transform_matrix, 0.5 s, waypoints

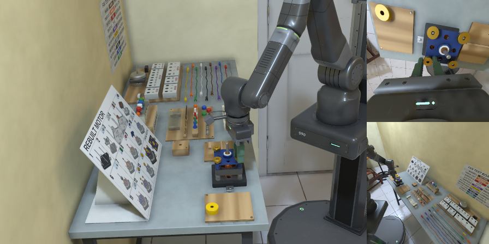R 516 -86 103, 0 0 -100, -54 -84 0, 24. Base. Camera 1355 616 826, -58 -66 -47, -71 70 -9
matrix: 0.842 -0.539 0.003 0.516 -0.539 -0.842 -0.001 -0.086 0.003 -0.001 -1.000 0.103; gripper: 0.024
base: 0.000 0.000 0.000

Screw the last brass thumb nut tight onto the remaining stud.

matrix: -0.085 -0.996 -0.001 0.515 -0.996 0.085 -0.004 -0.086 0.004 0.000 -1.000 0.102; gripper: 0.010
